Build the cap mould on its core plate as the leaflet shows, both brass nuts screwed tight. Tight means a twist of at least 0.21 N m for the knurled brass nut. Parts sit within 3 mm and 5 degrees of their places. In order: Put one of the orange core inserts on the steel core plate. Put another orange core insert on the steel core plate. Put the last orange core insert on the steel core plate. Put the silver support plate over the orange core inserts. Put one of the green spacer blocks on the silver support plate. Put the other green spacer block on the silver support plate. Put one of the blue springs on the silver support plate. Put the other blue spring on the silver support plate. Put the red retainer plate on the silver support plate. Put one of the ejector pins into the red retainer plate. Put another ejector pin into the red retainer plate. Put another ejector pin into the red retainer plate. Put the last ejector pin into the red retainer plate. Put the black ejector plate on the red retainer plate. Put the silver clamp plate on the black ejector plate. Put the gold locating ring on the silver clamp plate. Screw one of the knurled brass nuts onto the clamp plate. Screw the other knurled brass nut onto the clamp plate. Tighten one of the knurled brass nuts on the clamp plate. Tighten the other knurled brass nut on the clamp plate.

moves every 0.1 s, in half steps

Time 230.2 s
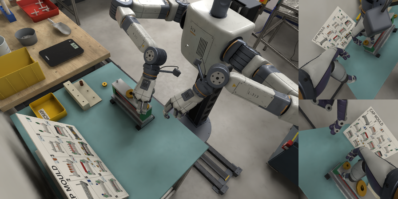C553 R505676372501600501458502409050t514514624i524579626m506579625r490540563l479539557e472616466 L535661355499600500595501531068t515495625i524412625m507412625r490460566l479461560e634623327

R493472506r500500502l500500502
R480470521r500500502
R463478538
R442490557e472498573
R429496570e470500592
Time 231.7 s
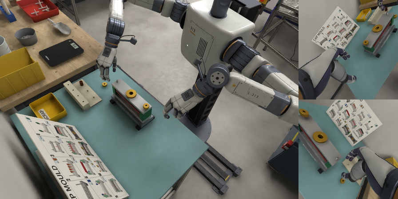C553 R458676419500600500459500409050t514514624i523579626m506579625r490540566l479539559e466623524 L535661355499600500595501531068t515495625i524412625m507412625r490460566l479461560e634623327

R434562565
R444574554
R463580536
R478576521e502526512
R491566508e498520500
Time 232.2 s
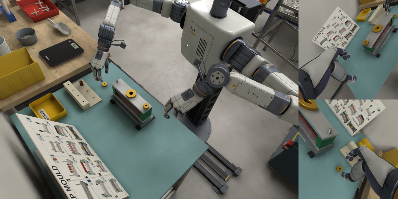C553 R447694431500600501459501409050t514514624i523579626m506579625r490540566l479539559e468632534 L535661355499600500595501531068t515495625i524412625m507412625r490460566l479461560e634623327

R496552503e499514496 Le498500500
R500538500
R500528500
R500514500
hold
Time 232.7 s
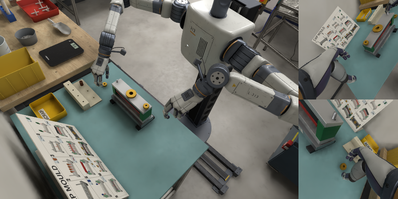C553 R446703432500600501458501409050t514514624i523579626m506579625r490540566l479539559e468635533 L535661354499600500595501531068t515495625i524412625m507412625r490460566l479461560e634623327

R500500500
hold
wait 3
R500510500t501505500i500495500m500495500
R500522500
R500526500t500505500i500494500m500495500
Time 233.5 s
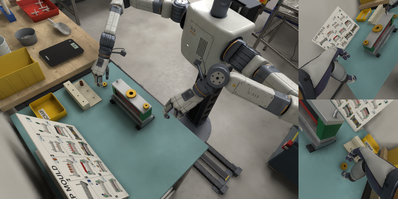C553 R446705432500600501458501409043t515517624i523576626m506576625r490540566l479539559e468636533 L535661355499600500595501531068t515495625i524412625m507412625r490460566l479461560e634623327

R500522498498500500500t500504500i500494500m500495500
R500518498t500504500i500494500m500495500
R500514500t500504500i500494500m500495500
R500508500t500504500i500493500m500495500
Rt500504500i500493500m500495500
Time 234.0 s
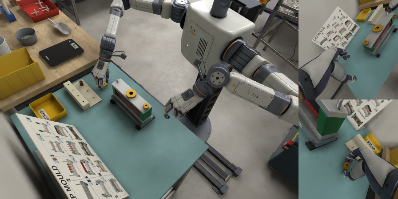C553 R446709431500600500458500409030t515523624i523567626m506568625r490540566l479539559e468638532 L535661355499600500595501531068t515495625i524412625m507412625r490460566l479461560e634623327

Rt500504500i500493500m500495500
Rt500505500m500495500
Rt500499500i500499499m500495500
Rm500495500
Rt500506499i500494499m500499499
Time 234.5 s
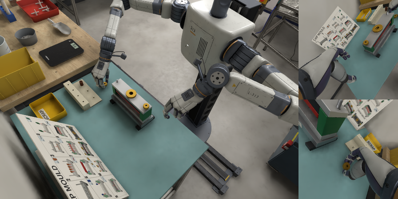C553 R446709431500600500458500409024t515523625i524563626m506562626r490540566l479539559e468638532 L535661355499600500595501531068t515495625i524412625m507412625r490460566l479461560e634623327

Rt501513497i499492498m500498498r500500498l500501499
Rt501514497r500500497l501500497
Rm500497498l501501497
Ri499493498m500496499r500500497
Rr500500497l501501498
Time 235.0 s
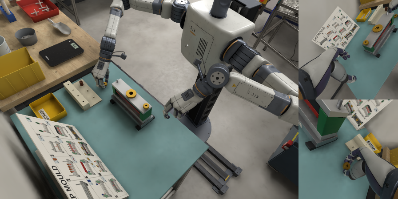C553 R446709431500600500459500409021t514526624i524561626m506562625r490540562l479540556e468638532 L535661355499600500595501531068t515495625i524412625m507412625r490460566l479461560e634623327

Ri499492498l500500498
R500498500t503512498i498492498r500500497l500500498
R500486500m500496498l500500498
R500472500r500501497l500501498
R502454500t502513497i498491497l500501498
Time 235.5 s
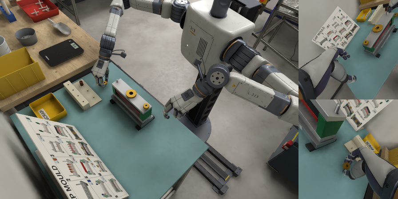C553 R446706431500600500459500409021t515526625i524562626m506562625r490541558l479540553e468637533 L535661355499600500595501531068t515495625i524412625m507412625r490460566l479461560e634623327

R504442497r500501498
R507422493r500501498l500501499e503464504
R512410489t502515496i499490497m500495498l500501499
R524398479r500501499
R536400468r499502499
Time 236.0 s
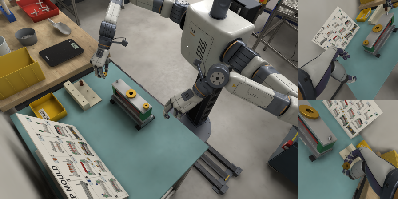C553 R449687429500600499458499409021t515526625i525561626m507562625r490542556l478542551e468629533 L535661355499600500595500531068t515495625i524412625m507412625r490460566l479461560e634624327

R550414455
R560428445
R566448442e488462441
R562468444e489466439
R552484455
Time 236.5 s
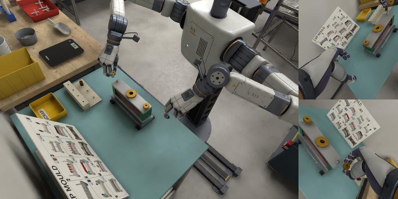C553 R464670415500600500458500409021t515526625i525561626m507562625r489543556l478542551e466620521 L535661354499600500595501531068t515495625i524412625m507412625r490460566l479461560e634623327

R540496465
R522506479
R512514489t504514496
R504512497
hold
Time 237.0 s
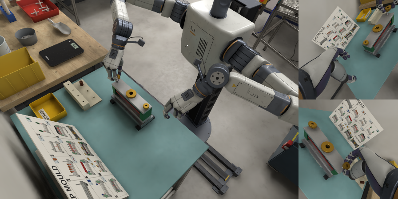C553 R469672411500600500458500409021t516526624i525561626m507562625r489543556l478542551e464619515 L535661355499600500595501531068t515495625i524412625m507412625r490460566l479461560e634623327

hold
Ri497489497m499496499
hold
hold
hold
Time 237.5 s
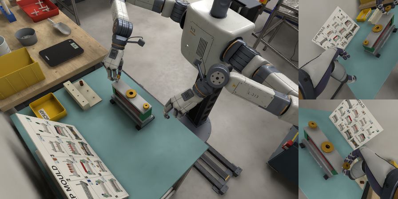C553 R469672411500600500458500409021t516526624i524562627m506562625r489543556l478542551e464620515 L535661355499600500595501531068t515495625i524412625m507412625r490460566l479461560e634623327

R498502498497500496500
R498504498496500493500
R496504499496500493500
R496504501496500493500t501514497i498488496
R498504500
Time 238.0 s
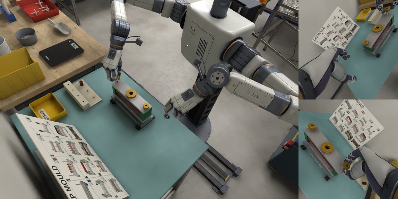C553 R468673410505600497459499409021t515526624i524561626m506562625r489543556l478542551e464621517 L535661354499600500595501531068t515495625i524412625m507412625r490460566l479461560e634623327

R500506500
R500508500
R500508500
R500506500
hold
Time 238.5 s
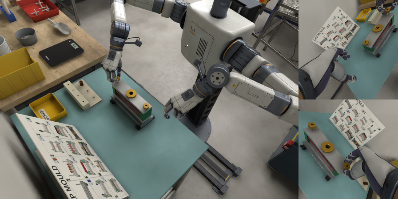C553 R468674410505600497458499409021t514526624i524561626m506562625r489543556l478542551e464622517 L535661354499600500595501531068t515495625i524412625m507412625r490460566l479461560e634623327

hold
hold
R500504500
R500506500
R500508500t504515497
R500508500
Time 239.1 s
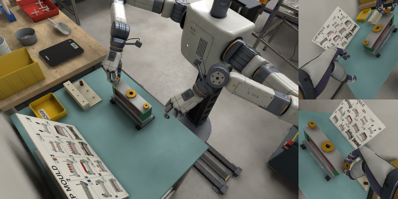C553 R468676410505600497459499409021t515526625i524561626m506562625r489543556l478542551e464623517 L535661355499600500595501531068t515495625i524412625m507412625r490460566l479461560e634623327

hold
hold
hold
L487492507500496500500t500489500i500512500m500512500
L471486516500494500500
L447490529500490500500t500490500i500512500m500512500
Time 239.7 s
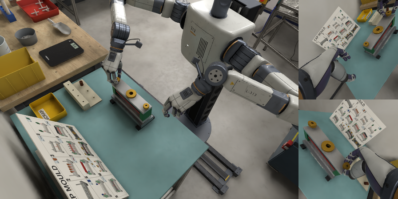C553 R468676410505600497458499409020t515526625i524561626m506561625r489543556l478542551e464623517 L533659356499600500594501533052t515488625i524421626m507421625r490460566l479461560e630620326

Rm501498499 L428500539500488500500t500492500
L412512549500484500500t500497500i500503500m500503500
L409520552500484500500t500497500
L414534548500484500500i499502500m500502500
L427544542500486500500t500494499i499504499m500504499r500500498l500500498
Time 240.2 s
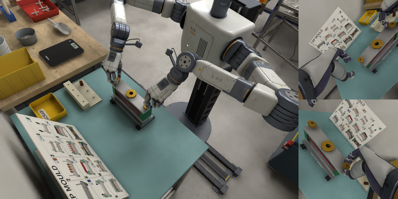C553 R468676410505600497459499409021t515526625i525561626m507562625r489543556l478542551e464623517 L512663368500600500589500545040t515481625i524427625m507427625r490460566l479461560e600610326

L451548529500490500500t500499500i499500500m499500500r499500500l500499500e421498512
L471546516i500499500m500499500l500500501e451504508
L487540507500498502500r500500501l500500501
L495534503
L498526502
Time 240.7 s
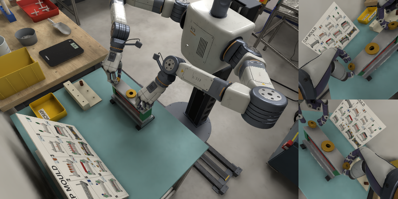C553 R468676410505600497458499409021t516526625i525561626m507562625r489543556l478542551e464623517 L505674372500600501587500549038t515480625i523427625m507427625r490460566l479461560e587612328

L500520500
L500512500
hold
hold
R502500500503500505500 L500498500t500493500i500505500m500505500
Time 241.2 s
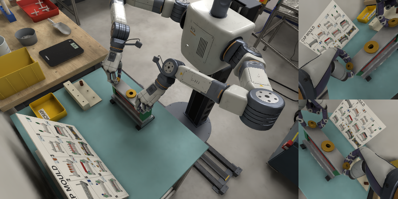C553 R468676410505600497458499409021t516526625i525561626m507562625r489543556l478542551e464623517 L504677372500600501587500549038t515480625i523427625m507427625r490460566l479461560e587614328

R504500499506500511500
R504500499506500509500 L500498500i500505500m500505500
R502500500503502504500 L500498500500502500500t500494500i500505500m500505500
Lt500499499i500505500m500505500
Li500505500m500505500
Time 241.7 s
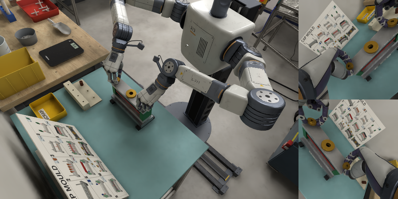C553 R468676410500600500458500409021t515526625i525561626m507562625r489543556l478542551e464622515 L504676372500600501588500548024t515474625i523435625m507435625r490460566l479461560e587614328

R502500500500502500500 Li500505500m500505500
L500500500500502500500i500505500m499500500
Lt500494499i500501499m500501499
R500500500500508500500 L502500502500508500500t501489498i499502499m500503498r500500497l500500498
R500502500502542500500 L502500502500542500500t501487497i499503498m500505498l501500497
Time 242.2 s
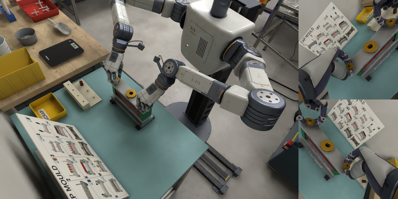C553 R468676410500600500453500412020t515526625i525561626m507562625r489543556l478542551e464622514 L504676372500600500590500544022t515473624i523437625m506436625r490460565l479461559e587614327

R500502500502578500500 L500500500500580500500t501491498r500500497e558514486
R500500500500592500500 L500500500500594500500r500500497l501499497e559508488
R500500500500588502500 L500500500500588502500i500505499r500500497
R500502502500584502500 L500500500500582502500t499490498i499507499m500506498r500500497l500500498
R500500500502582500500 L500500500500580502500t500488497i499507498r500500497l500500498
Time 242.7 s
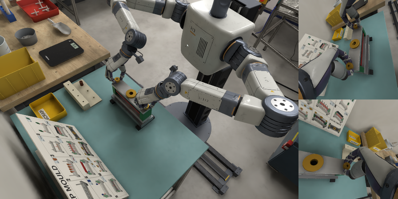C553 R468676410500600499405500468020t514527625i525561626m507563625r489543556l478542551e464618499 L504676372500600500595500470021t516473624i524437625m506437625r490460560l479460555e599617324

R500500500502580500500 L500500500500578500500l500500498e496550491
R500502500502586500500t505513496e516480419 L500500500500586500500t500488497r500499497l500499498e476572493
R502502502502594500500e531446414 L500500500500596500500l500499498
R502502500502602500500e548420408 L500500500500604500500
R502500500502606500500e554428413 L500500500500606500500r499499499l500499499
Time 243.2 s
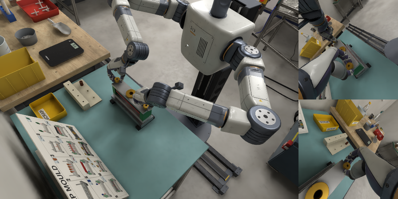C553 R468676411500600500411500546020t515527624i525561626m507563625r489543556l478542551e469609478 L505676372500600500545500411021t516473624i524437625m506437625r491459557l479459552e591630324

R502500500500608500500e540468426 L500500500500608500500
R502502500500608500500e532488438 L500500500500608500500
R502500500500582498500e522496457 L500500500500582500500t499488497r500498499
R502500500500542498500 L500500500500542500500
hold
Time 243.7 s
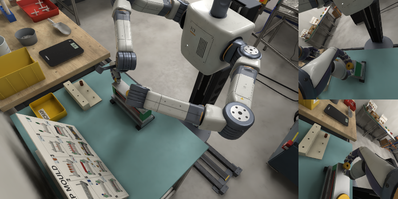C553 R468676411500600500457500590020t516527624i525561626m507563625r489543556l478542551e476604465 L505677373499600501481501402021t516473624i524437625m506437625r490457556l478458551e575633329

hold
Rt504512497 Li499505499
Rt502506499i499495498m500498500 Lt499494499i500503499m500503499
R500500498500492500500t500499500i500501500m500501500 L500500500498492500500t500501500i500499500m500499500
R500500498500456500500t500498500i500502500m500503500 L500500500498456500500t500503500i500498500m500498500
R500502498500416500500t500496500i500504500m500505500e495476534 L500500500500416500500t500504500i500496500m500496500
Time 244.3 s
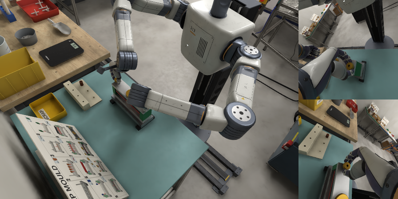C553 R468676411500600500447500585024t516525624i525563626m507565626r489543556l478542551e476604466 L504677373499600500493500400024t516475624i524436625m506436625r490457556l478458551e577633328

R502500498500394500500t500493500i500511499m500507500r500498502l500499502 L502500500500394500500t500505500i500494500m500493500r500502502l500501502
R502498500500392500500t499496500i499509499m500505500r500499504l501498503 L502500500500392500500t500502500i500494500r500503504l501503503
R500498502500398500500t499500500i499505499r500498507l501498506e482482573 L500498500502398500500t499500500i500496500r500502507l501502505
R498500502500404500500l500500504 L498500500502402502500l500500504e560460494
R498500500500410500500r500500504l500500503 L498500500500408502500r500501503l500500503
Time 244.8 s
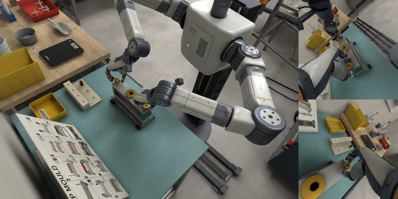C553 R469676410500600500401500511035t515522624i524572625m507571626r490541562l478540556e473598482 L504677372500600500574500432033t515478624i524429625m506429625r490459562l479461556e596628323

R500500500500414500500r500500502l500500502 L500500500500412502500r500500502
R500500500500416500500r500500502e482512581 L500500500500414500500r500500502l500500502
R498502500500414498500 L500500500500414500500r500500502e490492502
R498500500500412498500r500500502l501500501 L498498500500410500500r500500502
R498500500498410498500i500499500e491524577 L498500500500408500500l501500501
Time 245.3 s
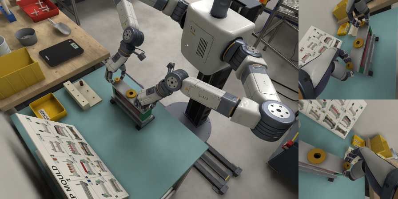C553 R469676410500600501421501439034t515522624i524571625m507571626r490541565l478540558e469602503 L505677372500600500600500502033t515477624i524429625m506429625r490460565l478460559e597623324

R500502500498414498500r500499501e497514564 L498498498500412500500
R498502500498416500500l500499501 L500500498500414500500
R498500500500422500500 L500500498500418498500
R498500498500424498500 L500502500500422498500
R498500498500426498500e483562518 L500502500500424498500
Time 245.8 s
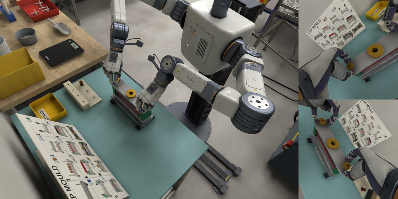C553 R469676410499600501481501402033t515522624i524570625m507571626r490540566l478539560e467608514 L504676372499600501573500568033t515477624i524429625m506429625r490460566l479461559e580619328

R498500498500422498500e475596509 L500502500500420498500e423488534
R500502500500418500500e476608493 L500502500499418496500e423466544
R498502502500412500500 L500502502499412496500e426434558
R500502502500400500500 L502500502499402496500e431410573
R500500500500392500500 L502498500500392498500e436406587
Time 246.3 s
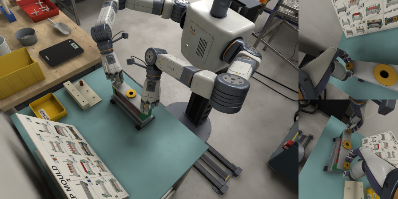C553 R469676410500600501553501415033t515522624i524570625m507571626r490540566l478539560e462628510 L505677372499600500507500600033t515477624i524429625m506429625r490460566l479461559e563607341

R502500500500390500500 L502498498500390498500e446424583
R502500498500408498500 L500498498500408500500e460454561
R502500498500450500500 L500498500500450500500
hold
R500498502500498502500
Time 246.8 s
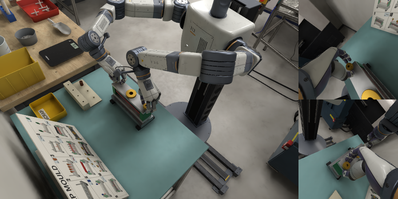C553 R469676410500600500592500461033t515522624i524570625m507571626r490540566l478539560e462631495 L505677372499600500448500585033t515477624i524429625m506429625r490460566l479461559e555597353

hold
hold
hold
hold
Rt500505500i500496500m500494500 Lt500495500i500505500m500505500
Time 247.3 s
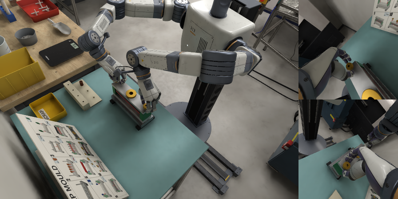C553 R469676410500600500592500461033t515522624i524570625m507571626r490540566l478539560e462631495 L505677372500600500448500586033t515477624i524429625m506429625r490460566l479461559e555597353

hold
Rt500505500i500496500m500494500 Lt500495500i500505500m500505500
R500500500500502500500t500499500i500496500m500494500 L500500500500502500500t500501500i500505500m500505500
Rt500499500i500496500m500494500 Lt500501500i500505500m500505500
Ri500496500m500499499 Li500505500m500505500
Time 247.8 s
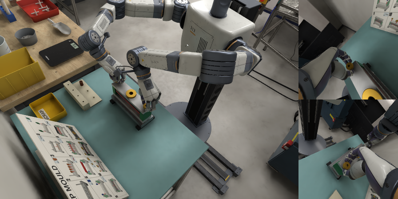C553 R469676410500600500592500460024t515525625i524565625m507564626r490540566l478539560e462631495 L505676372500600500449500586024t515475625i524436626m506436626r490460566l479461559e555597353

R500502500500502500500i500495500 L500500500500502500500t500496499i499501499m500501499
R498502500500510500500i500498500 L498502500500510500500t501490498i499502499m500502498r500500498l500500499
R498502500500546500500t501507499i499499499m499495499l501500499 L498502500500546500500t501485496i499504498m500504497r500500497l500500497
R498500500500584500500t501511498i499497499m499493499r500500497l501500497 L498500500500584500500i499506499e539482480
R498500500500606500500t501512497i499495498m499492498 L500498500500604500500t500489498i499505499r500500497
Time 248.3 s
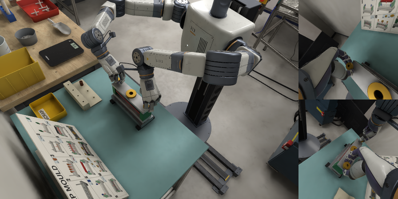C553 R469677410500600500576500435022t515527624i524563625m506563626r490540565l479539559e462631503 L505677372500600500477500597021t515472624i524437625m506437625r490460563l479460557e558596351

R500498500500608500500t501512497i499493498m500492497r500500497 L500498500500606500500t500488497i499506498m500506498r500500497l501499498
R500498498498600500500r500500497l501501497e511448561 L500500498500600500500l501499498e568496455
R500498500498588500500m500492497 L500500500500588502500r500500497l501499498
R500498500498584500500t502512497r500500497 L500500500500584502500l500500498
R500500500500582500500r500501497l500500498e511450506 L500500500500580500500r500499497l500500498e571514459
